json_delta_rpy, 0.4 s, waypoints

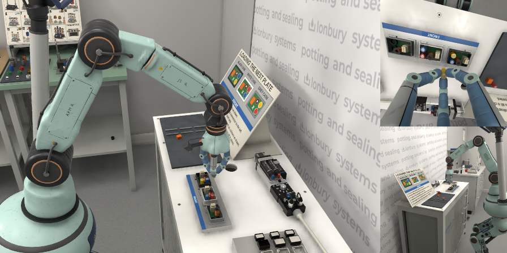R 440 -20 93, 0 1 -100, 33 94 0, 8, tips 0 -12 146, 11 6 147, -10 5 147. Base. Camera 185 -920 845, 17 83 -53, 98 -20 0

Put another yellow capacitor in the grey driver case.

{"arm": {"position": {"x": -14.1, "y": -103.8, "z": -3.5}, "rotation": {"roll": -0.2, "pitch": 0.0, "yaw": 20.2}, "grip": 0.00, "thumb": {"thumb_x": 0.0, "thumb_y": 3.4, "thumb_z": -1.0}, "index": {"index_x": -6.9, "index_y": -2.6, "index_z": -3.4}, "middle": {"middle_x": 6.8, "middle_y": -2.6, "middle_z": -3.4}}, "base": {"forward": -0.1, "left": 0.2, "turn_left": 0.0}}
